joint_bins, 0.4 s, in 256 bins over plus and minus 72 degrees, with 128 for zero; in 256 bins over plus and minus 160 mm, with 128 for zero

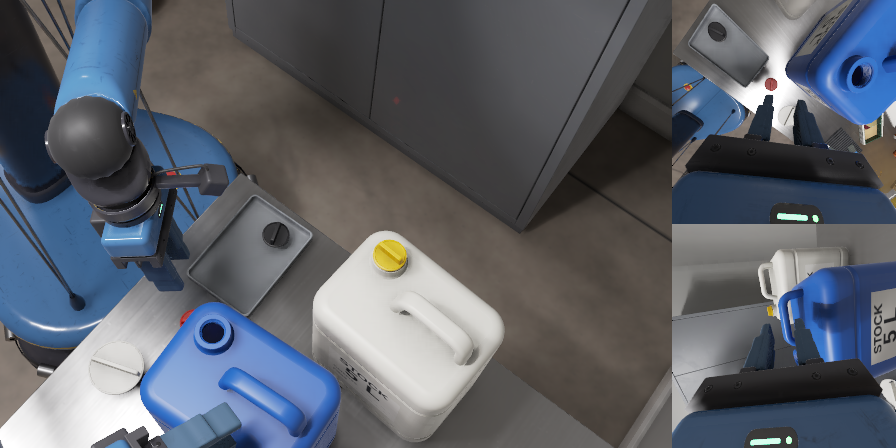R joints 19 45 41 71 -96 167, 688 -205 263, 19 93 -32, 6 -34 -94, 30. L joints -42 26 91 -11 -104 -102, 507 -111 205, 27 1 -96, 61 -77 17, 30. Torso joints 758. Camera 867 -272 1135, -26 32 -91, 73 68 3

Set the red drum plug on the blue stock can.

128 128 129 128 128 128 81 126 122 122 125 144 134 81 128
